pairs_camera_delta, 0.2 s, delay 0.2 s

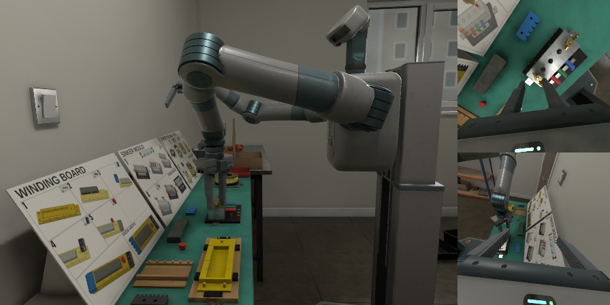R -189 -198 1217, -16 70 -70, -99 -8 15, 128. L -43 178 1014, 2 99 16, 70 -13 70, 47. Camera 1181, -3 -99 -16

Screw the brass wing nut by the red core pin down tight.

R: position x=+0 y=+0 z=-1 rotation rx=+0.1 ry=+0.0 rz=+0.0 | L: position x=+1 y=+1 z=+14 rotation rx=-0.1 ry=-2.5 rz=-0.4 grip=-1
